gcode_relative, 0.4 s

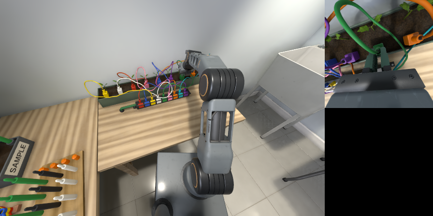R 686 28 134, 49 10 -86, 20 -98 1, 12. Base. Head 1 53. Camera 13 168 603, 60 1 -80, 2 -100 0

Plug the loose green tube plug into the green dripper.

G91 G1 X-1.2 Y-0.5 Z-14.6 A-0.5 B1.6 C0.0 S0.3
